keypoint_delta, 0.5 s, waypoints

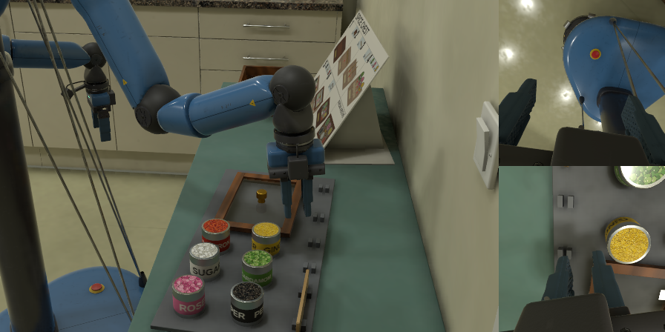R 88 591 975, 7 100 -5, -100 7 -6, 24. L -426 769 1702, 0 100 0, 40 0 -92, 94. Base. Camera 1542, 0 46 89, 100 -1 0

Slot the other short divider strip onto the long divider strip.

R518504368482505502483499522 B500500500
